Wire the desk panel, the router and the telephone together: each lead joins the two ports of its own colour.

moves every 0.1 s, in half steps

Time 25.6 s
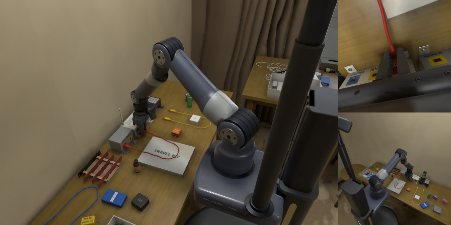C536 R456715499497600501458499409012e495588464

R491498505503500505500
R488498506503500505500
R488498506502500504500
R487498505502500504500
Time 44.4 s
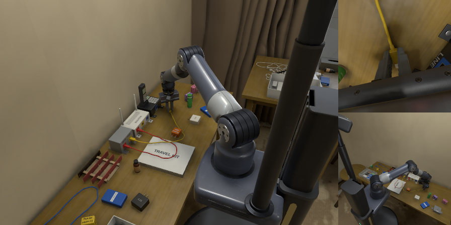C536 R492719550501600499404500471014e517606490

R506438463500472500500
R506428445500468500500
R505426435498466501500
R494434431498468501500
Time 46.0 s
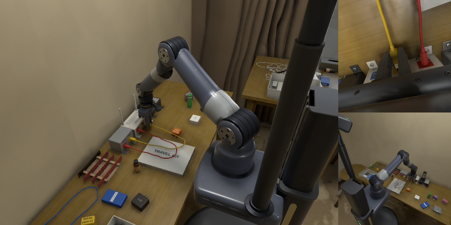C536 R463714511501600499458499409014e499590470

hold
hold
R502498499
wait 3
R503498501
hold
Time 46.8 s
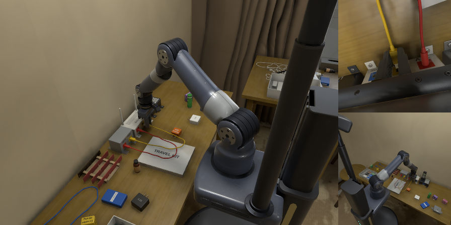C536 R463715511500600499458499409014e499591470

hold
hold
R496500502501500502500
R490500503503500505500
R488498504
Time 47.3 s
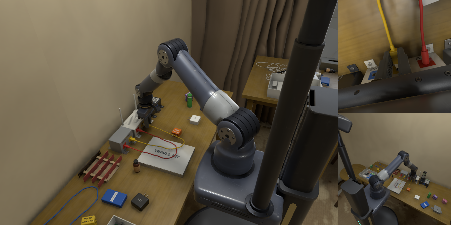C536 R462715512499600500458499409014e499591470

R488498506
R484498508501500502500
R479498508502500504500
R479498508
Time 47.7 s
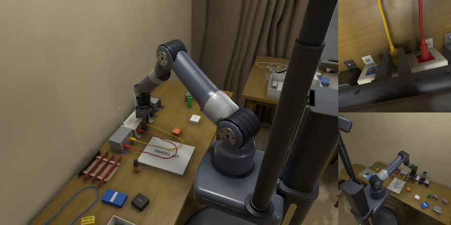C536 R459715513498600500458499409014e498593471

R479498508
R486498507502500504500
hold
hold
R496498502502500504500
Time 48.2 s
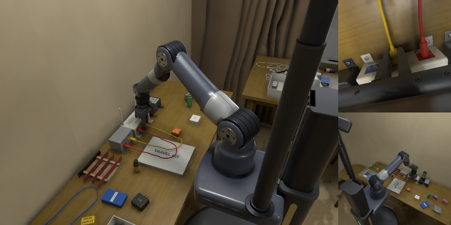C536 R458715514499600500458499409014e497594471

R505498497501500502500
R507498496
R507498496500500500500
hold
hold
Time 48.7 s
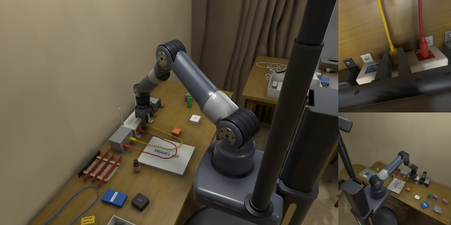C536 R458715514498600501458500409014e498593470

R502498499500500500500
hold
hold
hold
R502498499
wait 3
R502498499500500500512
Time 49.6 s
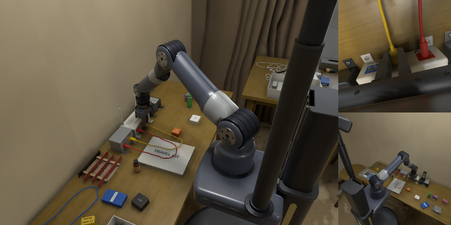C536 R458715514498600501458500409014e498593470

hold
hold
hold
R502494499
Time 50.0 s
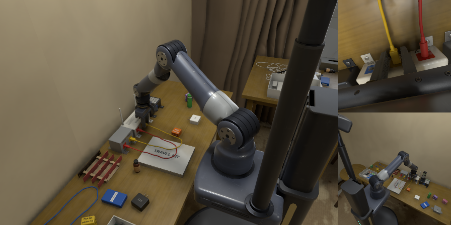C536 R458715514498600501458500409026e498593471

R505480497498500496500
R507462492497500495500
R500444482
R491434469
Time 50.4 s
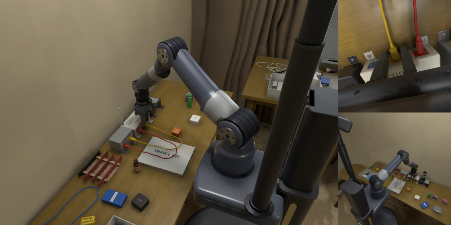C536 R459708512500600499458499409026e499588468

R477446446
R466468428
R460486417
R457496412
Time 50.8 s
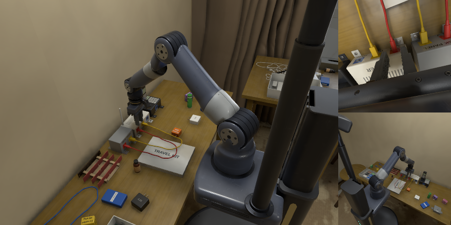C536 R451700497500600500458500409026e497581458

R455500411
R454500409
R454500409
R455500411
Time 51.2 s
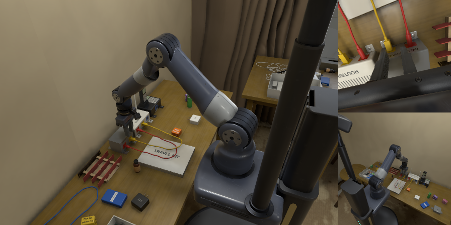C536 R441700478501600500458500409026e491579447

R455500411
R455500411
R455500411
R455500411
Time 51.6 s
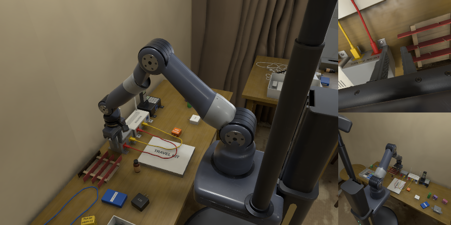C536 R430700458501600500458500409026e485580437

R455500411
R455498411
R457498410
R455500411
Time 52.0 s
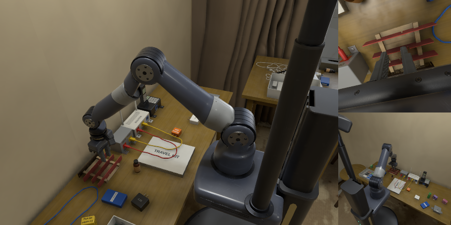C536 R421700441501600500458500409026e480583425

R456504413
R458510418
R469528435
R477542455
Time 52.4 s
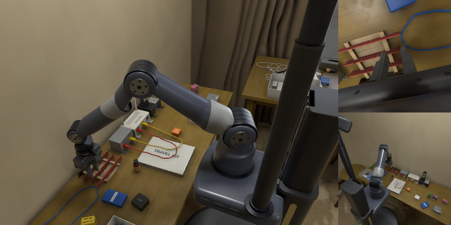C536 R411704420501600500458500409026e474589416

R489540479
R497530495
R503514501
R503502501
